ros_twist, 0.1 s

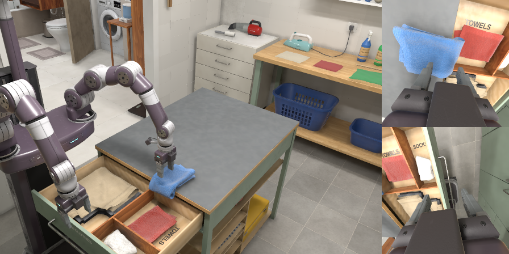R 454 -146 976, -1 11 -99, 0 -99 -11, 77. L 479 305 922, 0 1 -100, 0 -100 -1, 60. Base. Camera 1283 -611 1911, -50 69 -52, 79 61 4

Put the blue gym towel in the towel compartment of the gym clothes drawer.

right_twist: {linear: {x: 0.010, y: 0.148, z: -0.021}, angular: {x: 0.53, y: 0.02, z: 0.05}}
right_gripper: {position: 0.074}
left_twist: {linear: {x: -0.008, y: 0.033, z: 0.076}, angular: {x: 0.00, y: 0.00, z: 0.00}}
left_gripper: {position: 0.060}
cmd_vel: {linear: {x: 0.000, y: 0.000}, angular: {z: 0.00}}
